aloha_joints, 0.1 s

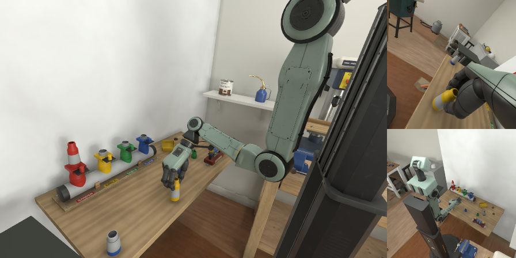R joints 19 -8 106 40 -98 -88, 407 27 89, 2 4 -100, 27 96 4, 26, tips 18 32 148, 31 79 150, 8 76 149, -13 52 67. Torso joints 799. Base. Camera 120 588 610, 35 -85 -38, -90 -41 10
[0.328, -0.135, 1.842, 0.692, -1.702, -1.529, 0.22, 0.018, 0.032, 0.148, 0.031, 0.079, 0.150, 0.008, 0.076, 0.149, -0.013, 0.052, 0.067, 0.799, 0.000, 0.000, 0.000]

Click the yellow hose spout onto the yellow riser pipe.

[0.328, -0.135, 1.810, 0.690, -1.677, -1.550, 0.11, 0.018, 0.031, 0.148, 0.031, 0.080, 0.150, 0.008, 0.077, 0.149, -0.013, 0.052, 0.067, 0.799, 0.000, 0.000, 0.000]
